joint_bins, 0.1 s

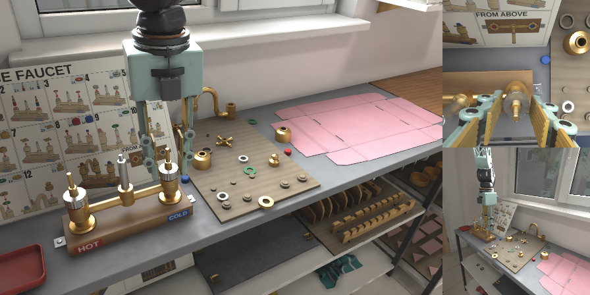R joints -37 48 110 0 22 46, 615 438 899, 0 0 -100, -16 -99 0, 44. Torso joints 231. Camera 109 617 1303, 71 -42 -56, -48 -87 5

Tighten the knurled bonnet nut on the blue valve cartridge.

128 128 129 128 127 97 64 128
